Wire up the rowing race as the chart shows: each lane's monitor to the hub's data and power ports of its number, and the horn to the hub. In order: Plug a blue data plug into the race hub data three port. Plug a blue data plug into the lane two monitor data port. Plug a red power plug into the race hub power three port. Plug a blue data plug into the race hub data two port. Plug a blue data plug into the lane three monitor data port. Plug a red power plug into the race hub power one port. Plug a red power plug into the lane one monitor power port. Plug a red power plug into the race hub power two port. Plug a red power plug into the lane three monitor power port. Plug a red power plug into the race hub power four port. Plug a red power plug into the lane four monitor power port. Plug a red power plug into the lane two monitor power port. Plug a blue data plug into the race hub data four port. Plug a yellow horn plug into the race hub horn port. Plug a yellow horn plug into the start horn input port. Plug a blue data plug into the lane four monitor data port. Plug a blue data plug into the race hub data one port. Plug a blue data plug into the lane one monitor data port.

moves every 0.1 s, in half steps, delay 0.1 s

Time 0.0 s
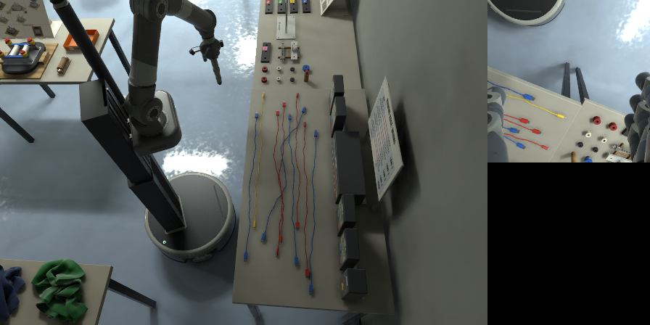C558 R439803576500600500473500596152t500408676i530590678m500590678r470590678e407667511

hold
Ri500503499r500503499
Ri500513494r500513494
Ri500520490r500520490
Ri500528482r500528482
Ri500522485r500522485
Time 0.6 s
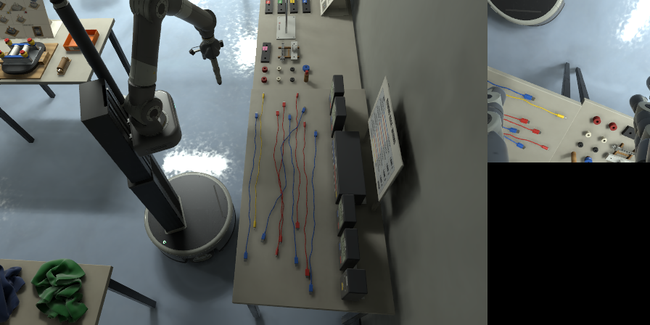C558 R439803576500600500473500596152t500408676i530609669m500590678r470609669e407667511

Ri500515489r500515489
Ri500507494r500507494
hold
Rt500501500m500499500
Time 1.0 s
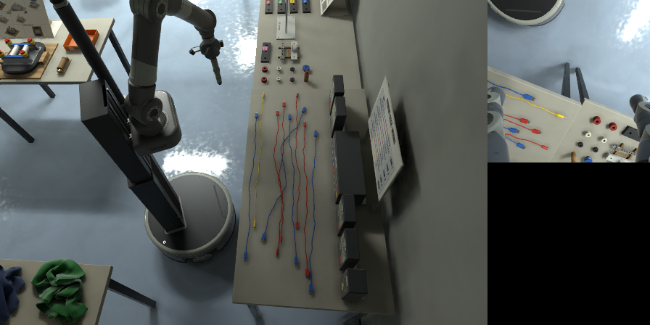C558 R439803576500600500473500596152t500407676i530622660m500590678r470622660e407667511

R511500499499500494500t500509500m500491500
R528500498499500485500t500512500m500488500
R528498498499500485500t500511500m500489500
R513498499t500509499m500490499
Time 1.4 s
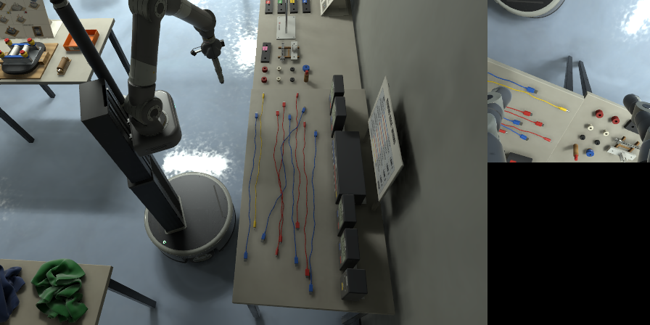C558 R443803576507600500473502596140t500417677i530620661m500580679r470620661e406667512

Rt500508499m500489499
Rt500507500m500489500
Rt500506500m500488500
Rt500507500m500488500
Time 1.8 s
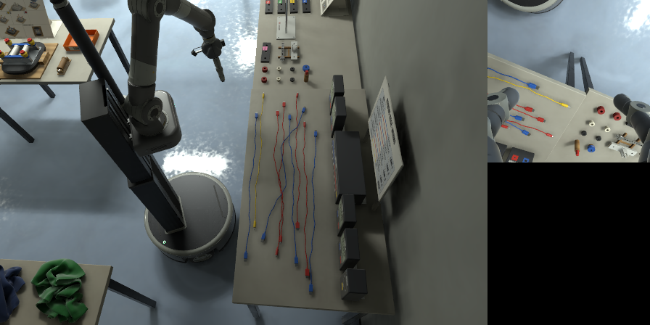C558 R443803576508600499473503596116t500426676i530620661m500565678r470620661e405666512

Rt500508500m500488500
Rt500508500m500488500
Rt500509500m500488499 B501500499
Rt500509500m500488494 B503500492
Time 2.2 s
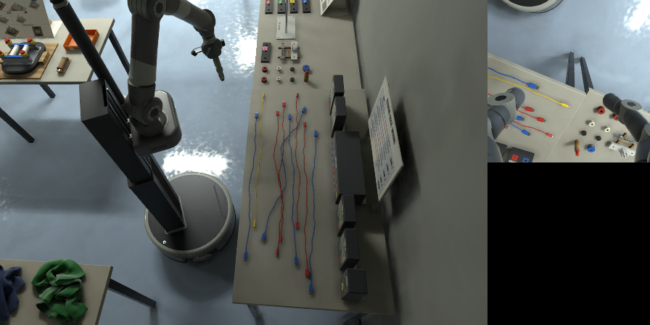C558 R443803576508600499473503596096t500433676i530620661m500553678r470620661e405666512

Rt500509499m500488488 B507500481
Rt500510500m500487484 B511500470
R505502497t500510500m500489488 B515499459
Rt500510499m500489493 B519499449
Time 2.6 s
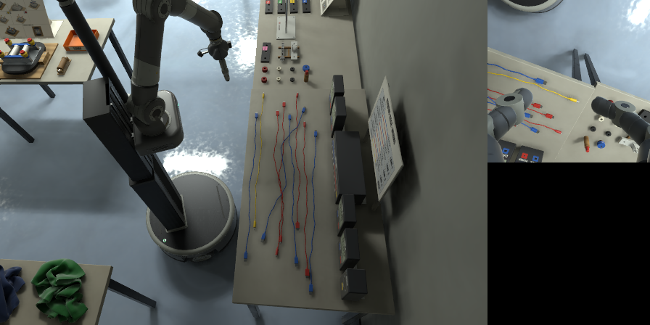C558 R457803569509600498482503598065t500445676i530620661m500534662r470620661e413666509

Rt500511492m500490498 B523499442
Rt500512487m500494499 B525499435
Rt500512484m500495500 B527498429
R501498497t500512488m500495500 B529498425
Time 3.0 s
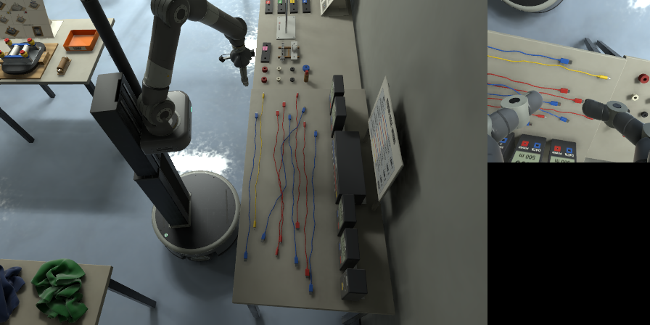C558 R486803551508600497502503600042t500460665i530620661m500525660r470620661e431666500

Rt500509493 B529498425
Rt500507498 B529498425
Rt500506500 B528498427
Rt500505501 B526498431
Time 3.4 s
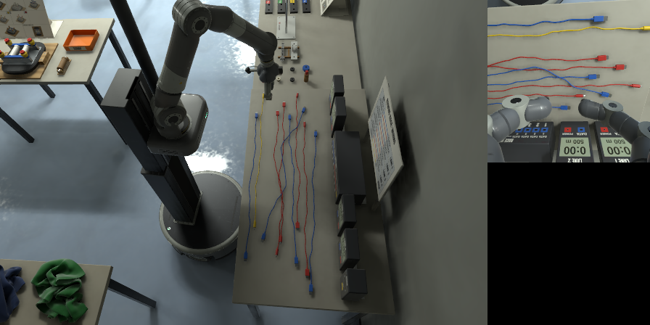C558 R511803526507600495522503598029t500469657i530620661m500521660r470620661e445666490

Rt500503500m500499499 B524498436
Rt500505498i500502498m500493497r500502498 B522499444
R498500501t500504500i500505496m500501500r500505496 B519499452
Rt500504499i500503497m500495498r500503497 B515499460
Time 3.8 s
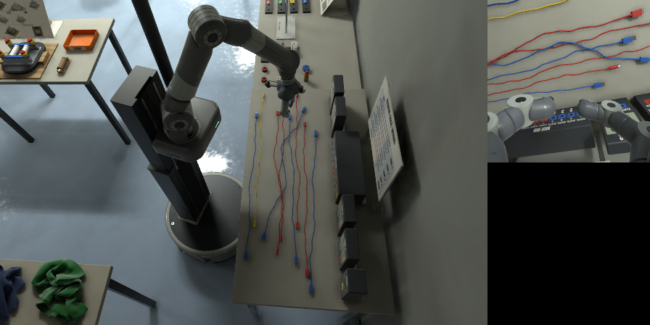C558 R530803496506600494542503591019t500475657i530619662m500517658r470619662e460666472

Rt500502501i500506495m500504502r500506495 B511499471
B507499483
R498498505
hold
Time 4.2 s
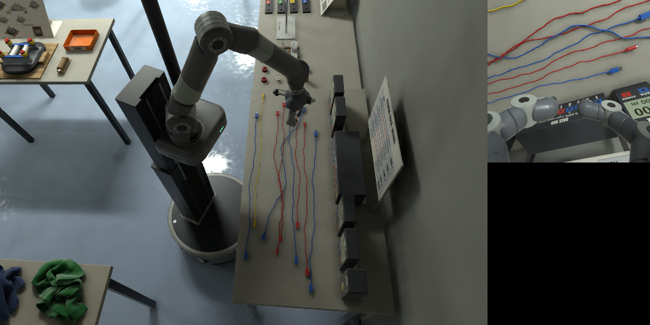C558 R535803487505600494547503588021t500476658i530623658m500521660r470623658e463666467

hold
R499500498
hold
hold
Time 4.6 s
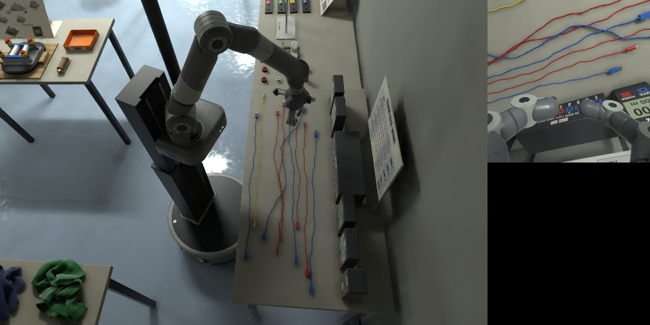C558 R535803487506600494547503588021t500477658i530624658m500521660r470624658e463666467

R500502500 B500500500
R501520497498500492500
R504540494495498485500
R504558494494498478500
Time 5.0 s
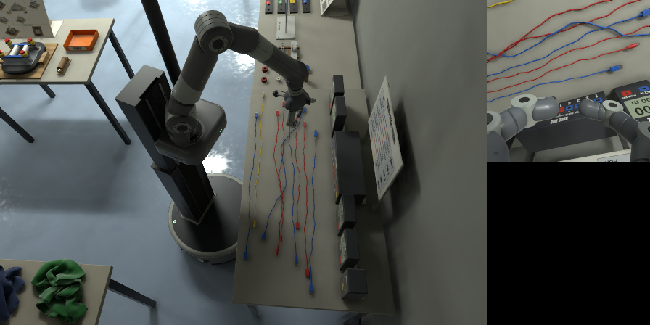C558 R535808486511599492547502588021t500477658i530624658m500521660r470624658e464667469

R506566495495498476500
R505558496496496478500
R504544494496498482500
R502540495497498484500
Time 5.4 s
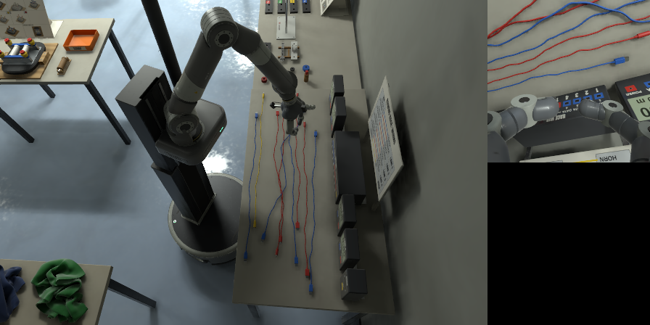C558 R537820485526596489545498589021t500477658i530624658m500521660r470624658e467671479

R503538496497498484500
R501536497498500486500
R501534497496500486500
R502532495496498486500
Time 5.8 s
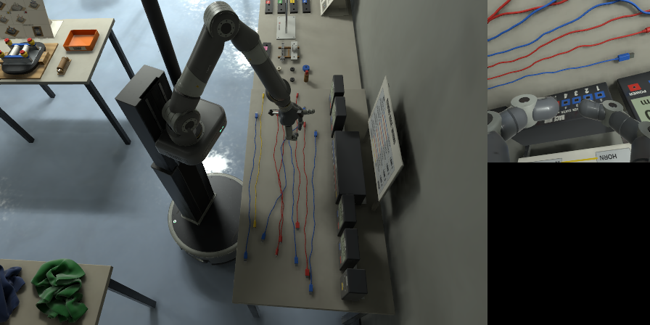C558 R537829484536592487544495590021t500477658i530624658m500521660r470624658e467677498

R505530496496498486500
R505532496498500486500
R505522497497500488500
R504508498
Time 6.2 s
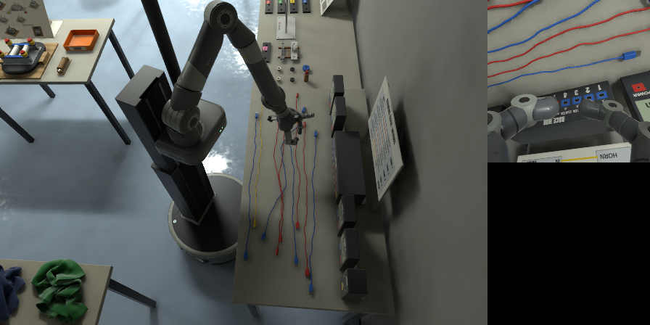C558 R538835483543589486543493590021t500477658i530624658m500521660r470624658e465687514

hold
hold
R502502504t500501500i500501499m500499500r500501499
R513512518500492500500t500505500m500495500
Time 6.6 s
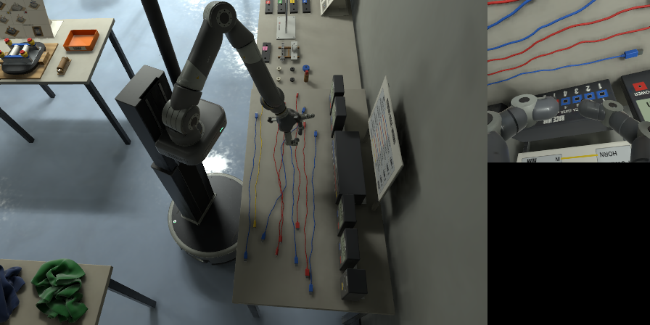C558 R539835483545588485543493590021t500477658i530624658m500521660r470624658e463690519

R529522533502484499500
R544532546502478499500t500505500m500495500
R553538557500474500500t500504500m500496500e529546519
R555542560500472500500t500500499m500499500e532550516
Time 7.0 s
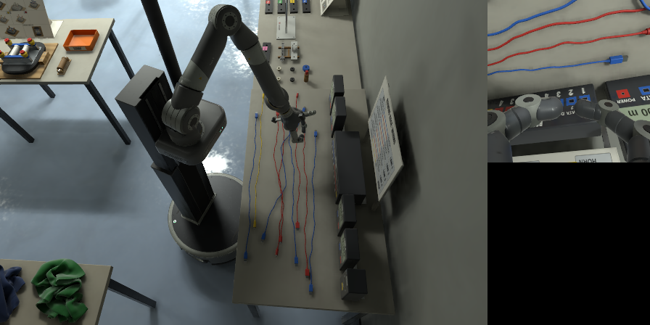C558 R548842493546588493528493596010t500482658i530623658m500516660r470623658e469697522

R554542563502470499500t500503498i500500499m500493497r500500499e537546507
R557542559504472498500t500502500i500502498m500499500r500502498
R554544554502474499500t500503499i500501499m500494497r500501499
R550548545502478499500t500501501i500504496m500502501r500504496
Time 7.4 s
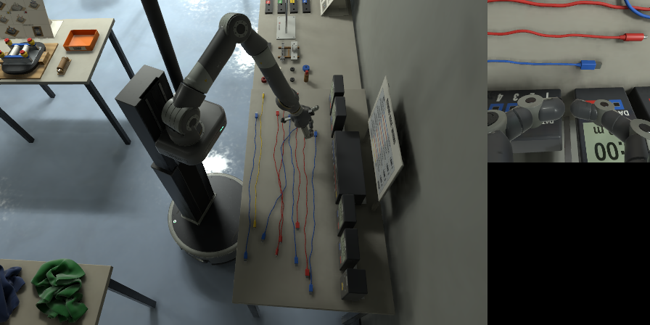C558 R560852507547588503507493599005t500484657i530621660m500512659r470621660e478708522

R545550534502484499500i500505496r500505496
R535544519502488499500
R525534510
R511518504502498499500i500501499r500501499
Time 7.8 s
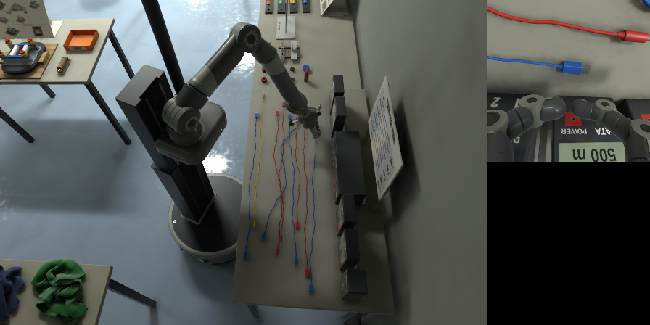C558 R568861512546588507498493600006t500484658i530624657m500513660r470624657e484716521

R503504501
hold
hold
R513520499
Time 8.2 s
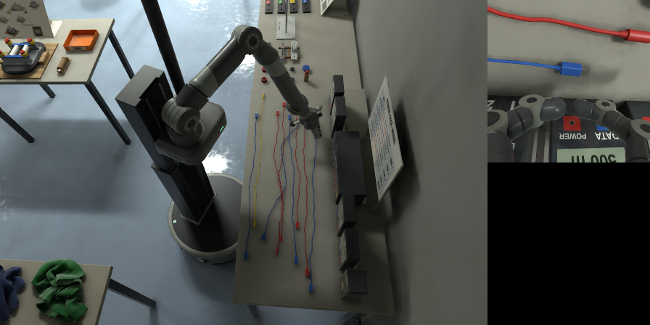C558 R569863513547588508498492600006t500484658i530625657m500514660r470625657e485719521

R522540499
R517544499
R506534499
R496522500
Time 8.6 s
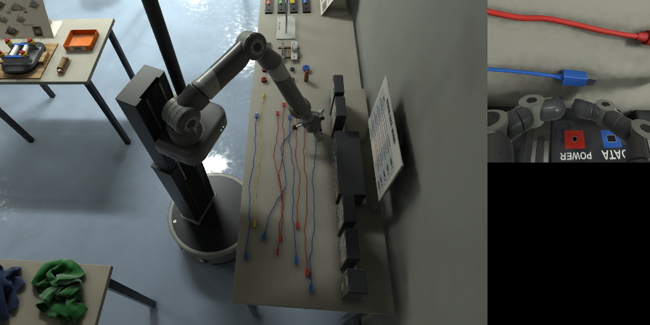C558 R572871513546588508498492600006t500484658i530625657m500514660r470625657e489727521

R487512500
R470506503
R456500505
R469488504e471494527
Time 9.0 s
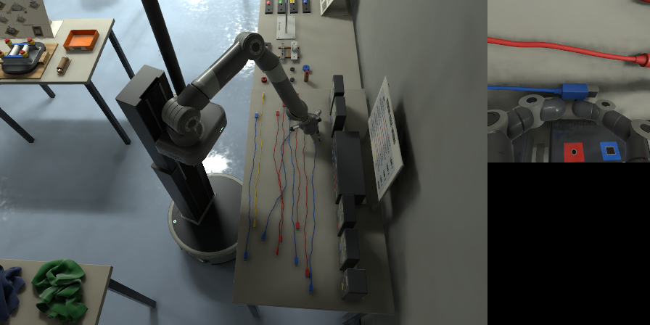C558 R568873513547588509498492600006t500484658i530625657m500514660r470625657e487729524

R491474500e483482510
R499458498e492460493
R501448497e494448483
R500466500e498466486
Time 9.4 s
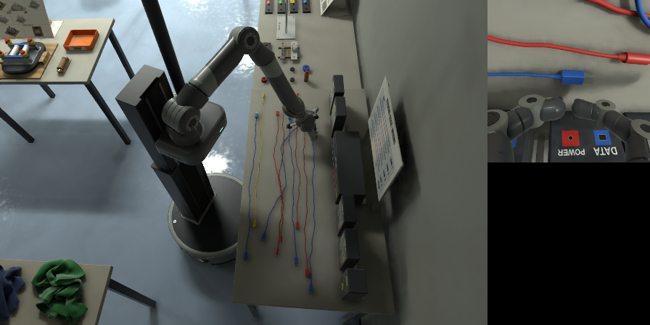C558 R565865513547588508498492600006t500484658i530625657m500514660r470625657e482721526

R500490500e501488493
Re500498500
R500500500
R497496499500498500500t500496500m500504500
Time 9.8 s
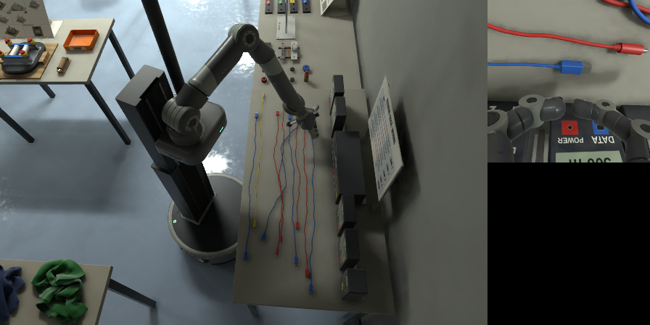C558 R565863513547588508498492600006t500484658i530625657m500514660r470625657e482720525

R498478496500490500500t500493500m500507500
R498460496500482500500t500493500
R497466493502474499500
R496486491503468501500
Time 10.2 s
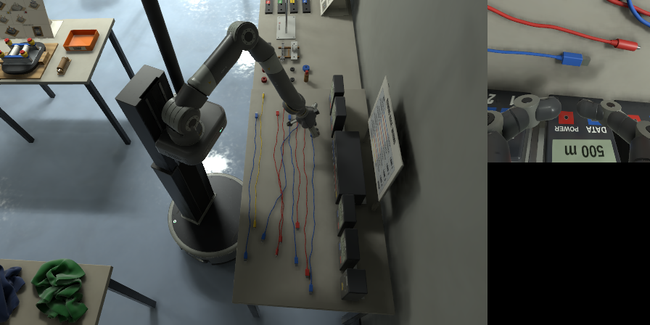C558 R565858513546588513488492599018t500478658i530625657m500520660r470625657e481715523

R497500493501464502500
R496504491501464502500
R494504492501464502500
R496504491501464502500
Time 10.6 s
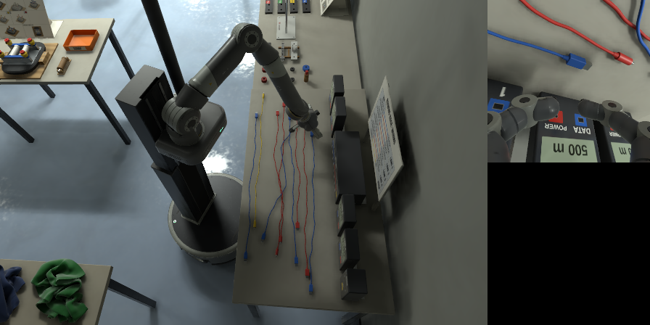C558 R563857511540588525461491592020t500477658i530625657m500520660r470625657e485714518

R498504490501464502500
R496504491501464502500
R496504491501464502500
R497504493501464502500
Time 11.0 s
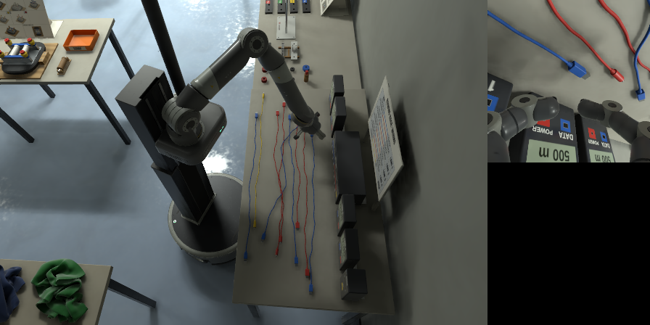C558 R562858509529589536434491575020t500477658i530625657m500520660r470625657e492717512

R496504491501464502500e520518482
R496504491501464502500e519520484
R497504493501464502500e520520482
R497504493501464502500e518520483
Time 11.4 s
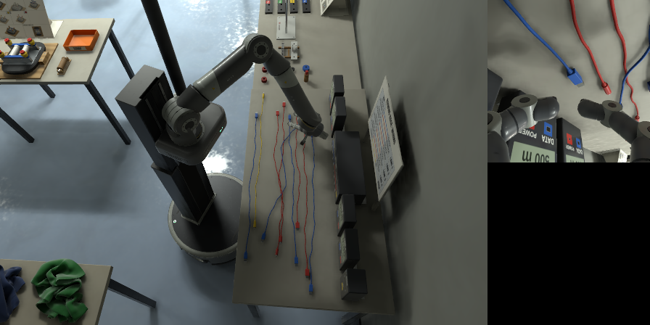C558 R561859508517589543416490553020t500477658i530625657m500520660r470625657e496721508

R497504493501464502500e517522485
R498504492501466502500
R497504493501464502500
R495504494501464502500
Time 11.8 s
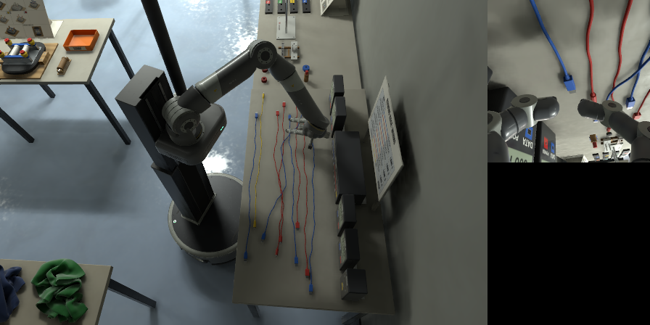C558 R560860506503589546405489528020t500477658i530625657m500520660r470625657e500725504

R497504493498468501500
R497504495498472501500
R499502498501476502500
R498502496501484502500
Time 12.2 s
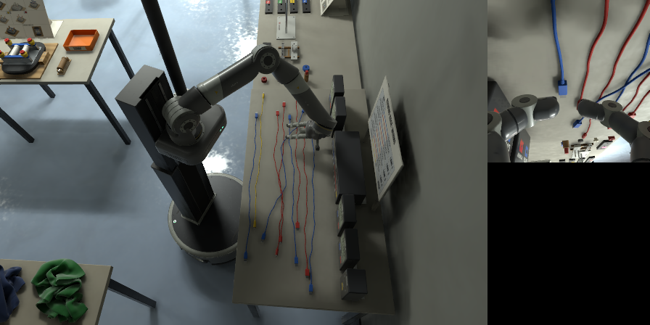C558 R559861505493589545401488507020t500477658i530625657m500520660r470625657e501728503

R499502498500492500500
hold
hold
hold
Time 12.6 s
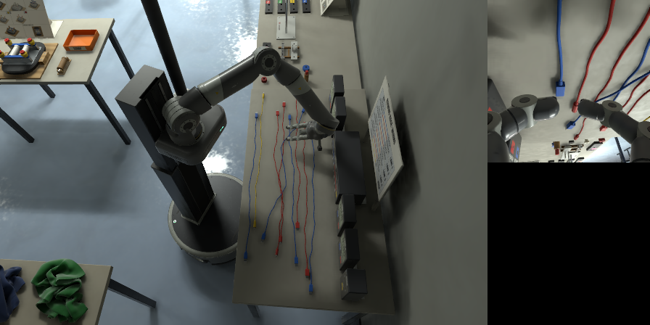C558 R559862505490589544401488502020t500477658i530625657m500520660r470625657e502730502

R503518512500498500500
R505538524
R504544522500498500500
R503538516
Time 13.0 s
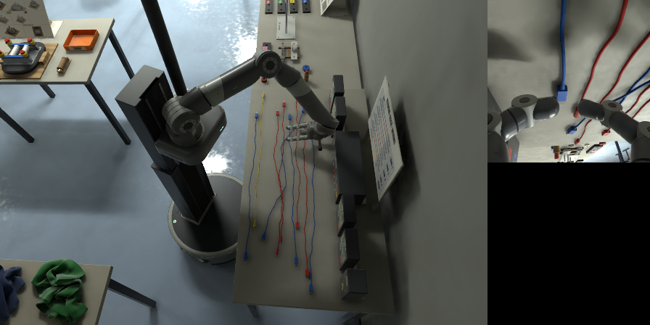C558 R560867509489589544401487500020t500477658i530625657m500520660r470625657e503734503

R502530508
R501522502
R500514500
R499508498
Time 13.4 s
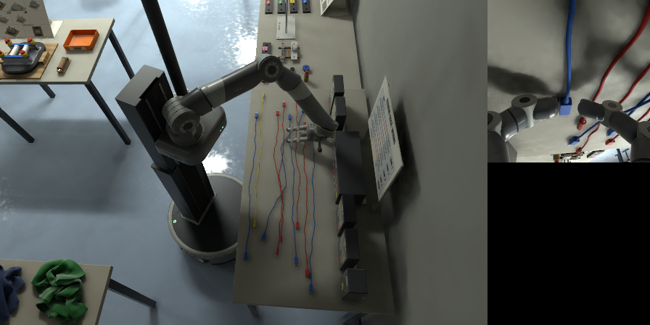C558 R560874510489589544401488500020t500477658i530625657m500520660r470625657e504740503

hold
hold
R500500500
hold
hold
R498502501
R499502503
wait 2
